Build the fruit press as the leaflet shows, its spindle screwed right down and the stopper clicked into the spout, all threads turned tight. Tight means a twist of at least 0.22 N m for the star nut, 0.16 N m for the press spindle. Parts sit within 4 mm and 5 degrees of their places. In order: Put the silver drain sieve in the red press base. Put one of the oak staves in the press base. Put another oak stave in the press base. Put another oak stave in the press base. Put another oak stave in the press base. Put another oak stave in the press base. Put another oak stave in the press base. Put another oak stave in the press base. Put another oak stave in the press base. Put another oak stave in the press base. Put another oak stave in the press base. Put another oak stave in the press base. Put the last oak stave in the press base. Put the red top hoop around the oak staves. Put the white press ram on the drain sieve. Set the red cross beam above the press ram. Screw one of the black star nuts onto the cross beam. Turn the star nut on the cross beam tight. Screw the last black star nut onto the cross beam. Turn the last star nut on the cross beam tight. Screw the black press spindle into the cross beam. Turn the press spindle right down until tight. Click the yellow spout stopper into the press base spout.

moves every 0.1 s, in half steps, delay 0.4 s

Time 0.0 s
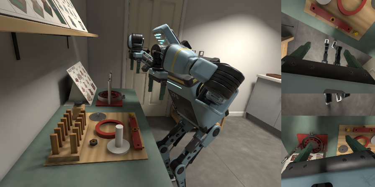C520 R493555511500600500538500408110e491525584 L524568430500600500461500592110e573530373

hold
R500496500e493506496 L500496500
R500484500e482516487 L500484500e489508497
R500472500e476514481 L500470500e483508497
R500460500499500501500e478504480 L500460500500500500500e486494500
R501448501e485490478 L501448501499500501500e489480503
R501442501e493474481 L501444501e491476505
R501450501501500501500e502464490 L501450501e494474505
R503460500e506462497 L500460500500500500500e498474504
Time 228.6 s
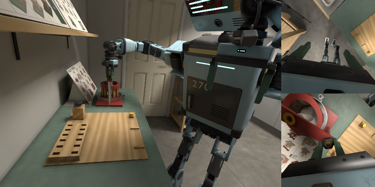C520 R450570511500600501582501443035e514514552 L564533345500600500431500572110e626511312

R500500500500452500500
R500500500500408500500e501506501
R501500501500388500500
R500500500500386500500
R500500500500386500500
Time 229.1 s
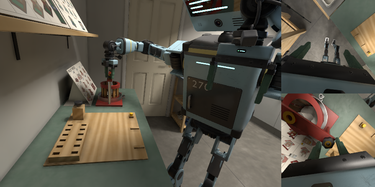C520 R450570510500600501584501446048e514514552 L564533345500600500431500572110e626511312

R500502500500384500500e497508500
R500500500500384500500
R500500500500384500500
R501500501501384499500
R500500500500386500500
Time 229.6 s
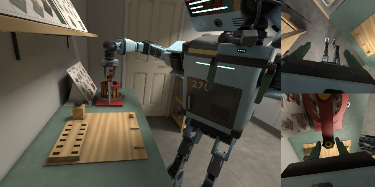C520 R450570510500600501592500540048e514514552 L564533345500600500431500572110e626511312

R500500500499386499500e501506501
R500500500500384500500
R500500500500384500500
R499498501500384500500
R500500500500386500500
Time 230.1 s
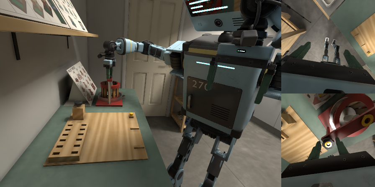C520 R450570511500600502518498598048e514515552 L564533345500600500431500572110e626511312

R500500500500386500500e501504501
R500500500500384500500
R500500500500384497500
R500500500501384499500e496508498
R500500500500384500500
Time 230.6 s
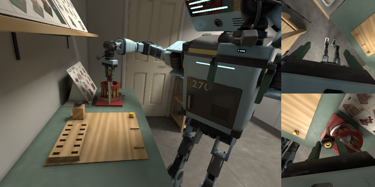C520 R450570511500600501415499552048e514515552 L564533345500600500431500572110e626511312

R500500500499386499500
R501500501499386499500
R500500500500384500500
R500500500500392500500
R500500500500434500500e501506501
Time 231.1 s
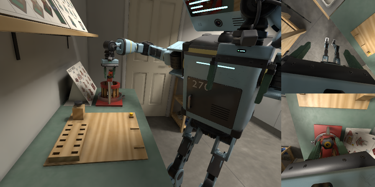C520 R450570510500600502414501448048e514517552 L564533345500600500431500572110e626510312

R500500500500476500500
hold
hold
R500500500500502500460
R500500500500502500460
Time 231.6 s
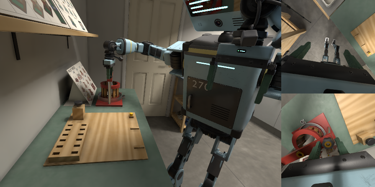C520 R450570511500600501491501400048e514516552 L564533345500600500431500572110e626511312

R500500500500500500460
hold
R500500500500508500500
R500500500500548500500
R500500500500592500500
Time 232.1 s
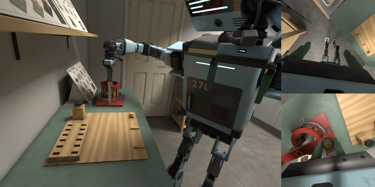C520 R450571511500600501492501400035e514517552 L564533345500600500431500572110e626511312

R500500500500612500500
R500500500500616500500e500502500
R500500500500616500500
R500500500501614501500
R500500500501614501500
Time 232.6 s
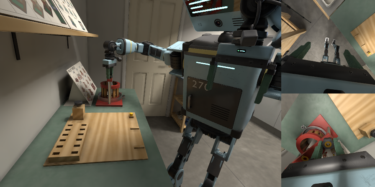C520 R450571511500600501458501409034e514516552 L564533345500600500431500572110e626511312

R500500500500616500500e501502501
R499500499500616500500
R499500499500616500500
R499500499501616501500e500500500
R499500499501616501500
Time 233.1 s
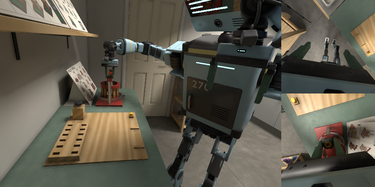C520 R450571511500600501401500484034e514515552 L564533345500600500431500572110e626511312

R497500500501616501500
R497500500501616501500
R499500501501614501500e500502500
R499500501501614501500
R497500500501616501500
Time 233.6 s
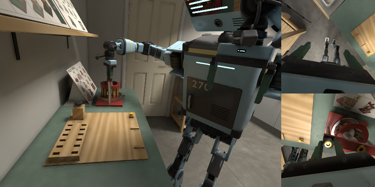C520 R450571511500600501450499586034e514516552 L564533345500600500431500572110e626511312

R499500501503616500500
R499500501503616500500e496504498
R499500501503616500500
R499500501501616499500
R499500501501616499500
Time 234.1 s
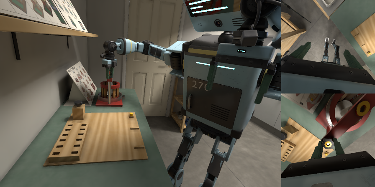C520 R450571511500600501553499585034e515515552 L564533345500600500431500572110e626511312

R499500501501616499500
R499500501501608499500e500502500
R499500501501568499500
hold
hold
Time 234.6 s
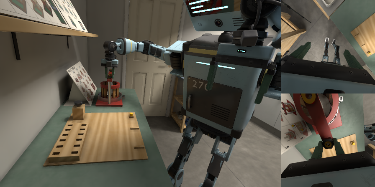C520 R450571511500600501600500492034e515514552 L565533345500600500431500572110e626511312

R500500500500500500500
hold
hold
R500500500500500500514
hold
hold
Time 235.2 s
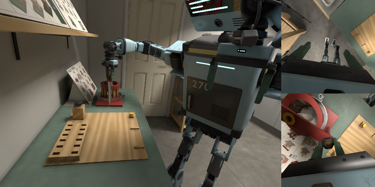C520 R450571511500600501582501443034e514514552 L564533345500600500431500572110e626511312

hold
R500500500500492500500
R500500500500450500500
R500500500500408500500
R500500500500388500500
R500500500500384500500e497510500
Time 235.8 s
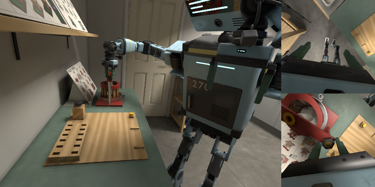C520 R450571511500600501582501443048e514514552 L564533345500600500431500572110e626511312

R500500500500384500500
R500500500500386500500
R501502501501386499500
R500500500500384500500
R499500499499384499500
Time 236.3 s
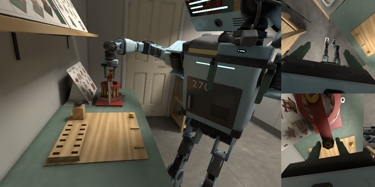C520 R450571511500600502598500519048e514515552 L564533345500600500431500572110e626511312

R500500500500384500500e496510498
R500500500500384500500
R500500500500386500500
R500500500500386500500
R500500500500384500500
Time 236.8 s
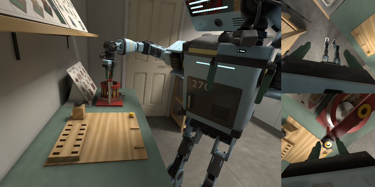C520 R450571511500600501528499596048e514515552 L564533345500600500431500572110e626510312

R500500500500384500500
R500500500499386499500e497510500
R500500500499386499500
R499500501500384500500
R499500501500384500500
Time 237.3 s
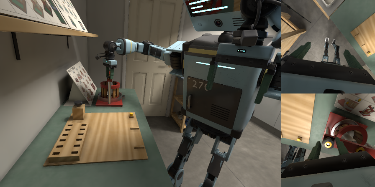C520 R450571511500600502428499569048e514515552 L564533345500600500431500572110e626511312

R500498500500384500500
R500500500500384500500
R500500500500386500500e500506500
R500500500500386500500
R500500500500392500500
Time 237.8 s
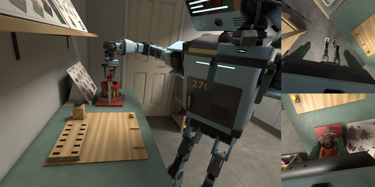C520 R450571511500600501405500468048e514516552 L564533345500600500431500572110e626510312

R500498500500432500500
hold
hold
hold
R500502500500500500460
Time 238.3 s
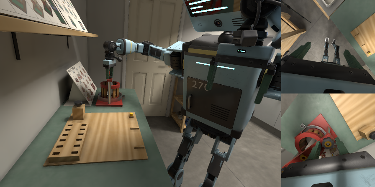C520 R450571511500600501482501402048e514516552 L564533345500600500431500572110e626511312

R500502500500500500460
R500500500500500500460
R500500500500500500490
R500500500500526500490
R500500500500570500490e496506498
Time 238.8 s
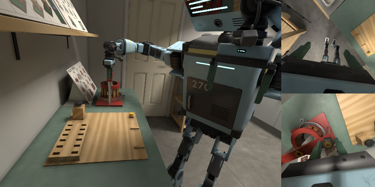C520 R450571511500600501492501400036e514516552 L564533345500600500431500572110e626511312

R500500500500602500500
R500500500500612500500
R500500500500612500500
R500500500500612500500
R500500500500612500500e500500500
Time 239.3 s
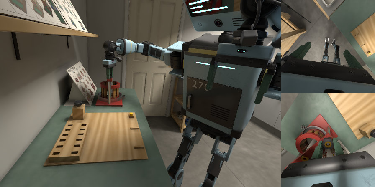C520 R450571511500600501459501409032e514517552 L564533345500600500431500572110e626511312

R499500499500612500500
R499500499500612500500
R499500499500612500500e500500500
R499500499500614500500
R499500499501614501500
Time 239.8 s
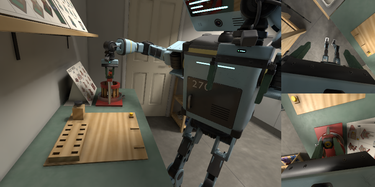C520 R450571511500600501402500481032e514516552 L564533345500600500431500572110e626511312

R499500499501612501500e500500500
R497500500500612500500
R497500500500612500500
R497500500503612500500e500500500
R497500500503612500500
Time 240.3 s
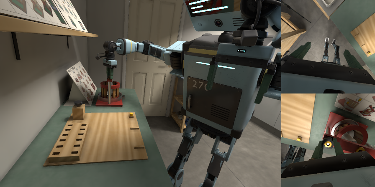C520 R450571511500600501436499577032e515515552 L564533345500600500431500572110e626511312

R497500500501614499500
R497500500501614499500e500502500
R499500501501612499500
R499500501501612499500
R499500501501612499500e500500500
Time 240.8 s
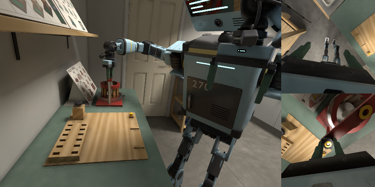C520 R450571511500600501535499594032e515515552 L565533345500600500431500572110e626510312

R499500501501614499500
R499500501501614499500
R499500501501588499500
R499500501501544499500
hold
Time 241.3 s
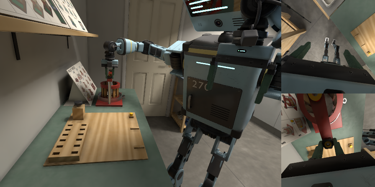C520 R450571510500600501600500504032e515514552 L564533345500600500431500572110e626511312

hold
R499500501500506500535
hold
hold
hold
